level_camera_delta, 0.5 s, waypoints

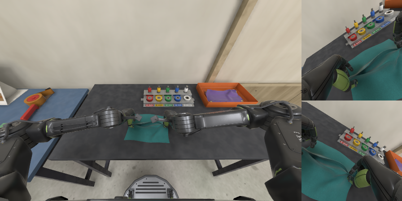R 78 500 294, -15 99 0, 5 0 100, 0, tips 15 40 123, 16 56 124, 7 45 62, -10 43 56, -22 42 51. L -101 511 312, 16 99 -3, -6 -2 -100, 15, tips 15 -26 124, 15 -69 126, 6 -43 73, -10 -40 65, -21 -39 59. Base. Head 0 46. Camera 1396, 0 72 69, 100 0 0

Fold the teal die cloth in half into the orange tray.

R500500500500500500501t500506498i501496499m500500501r500500500l500500500 L500490500500500500501t500501500i500500500m500500501r500501500l500500500 B500500500
